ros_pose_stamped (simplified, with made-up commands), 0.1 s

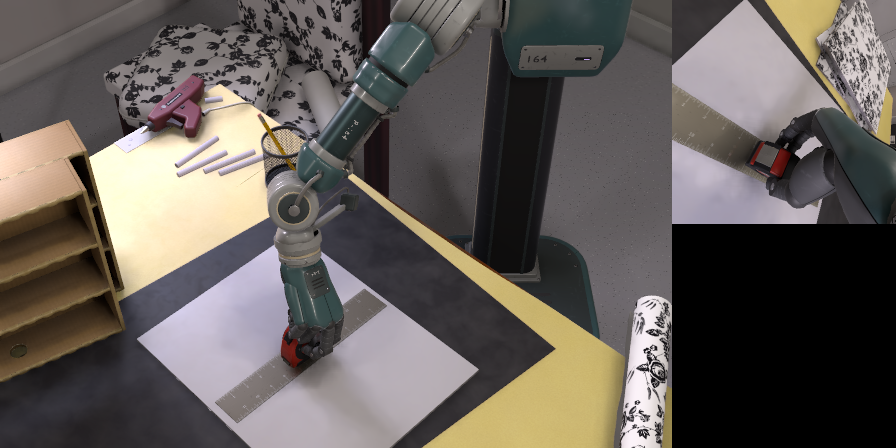R 572 -389 52, -4 -33 -94, 75 61 -24, 32, tips 15 22 124, 24 71 125, 6 67 125, -10 43 56, -22 42 51. Camera 1496 -275 1209, -70 -5 -71, -4 100 -3
pose: {position: {x: 0.5722, y: -0.3887, z: 0.0520}, orientation: {x: 0.412, y: 0.896, z: -0.159, w: 0.052}}
gripper: {position: 0.0319}
thumb: {thumb_x: 0.0151, thumb_y: 0.0221, thumb_z: 0.1245}
index: {index_x: 0.0240, index_y: 0.0705, index_z: 0.1253}
middle: {middle_x: 0.0058, middle_y: 0.0674, middle_z: 0.1253}
ring: {ring_x: -0.0099, ring_y: 0.0431, ring_z: 0.0562}
little: {little_x: -0.0217, little_y: 0.0417, little_z: 0.0508}

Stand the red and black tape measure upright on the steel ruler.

pose: {position: {x: 0.5724, y: -0.3884, z: 0.0687}, orientation: {x: 0.412, y: 0.896, z: -0.159, w: 0.052}}
gripper: {position: 0.0339}
thumb: {thumb_x: 0.0151, thumb_y: 0.0213, thumb_z: 0.1244}
index: {index_x: 0.0240, index_y: 0.0731, index_z: 0.1253}
middle: {middle_x: 0.0058, middle_y: 0.0693, middle_z: 0.1253}
ring: {ring_x: -0.0101, ring_y: 0.0434, ring_z: 0.0561}
little: {little_x: -0.0214, little_y: 0.0417, little_z: 0.0507}
